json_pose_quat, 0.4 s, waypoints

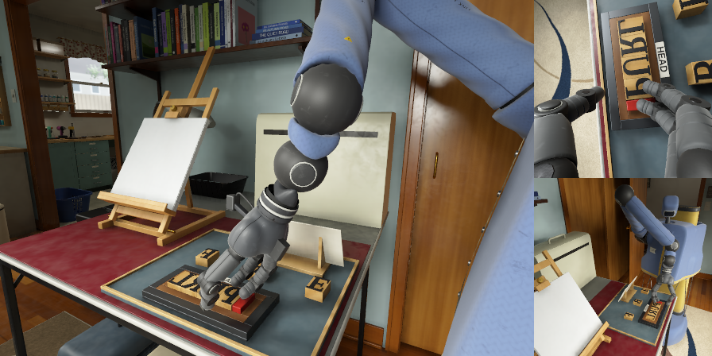R 452 290 68, 43 22 -88, 22 -97 -14, 55, tips 0 -41 176, 15 40 178, -15 33 172. Base. Camera 56 525 361, 76 -62 -20, -63 -77 0
{"arm": {"position": [0.452, 0.290, 0.068], "rotation": [0.092, -0.964, -0.091, -0.230], "gripper": 0.055, "thumb": [0.000, -0.041, 0.176], "index": [0.015, 0.040, 0.178], "middle": [-0.015, 0.033, 0.172]}, "base": [0.000, 0.000, 0.000]}

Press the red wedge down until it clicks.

{"arm": {"position": [0.450, 0.295, 0.080], "rotation": [0.113, -0.963, -0.083, -0.229], "gripper": 0.062, "thumb": [0.000, -0.042, 0.176], "middle": [-0.015, 0.049, 0.182]}}
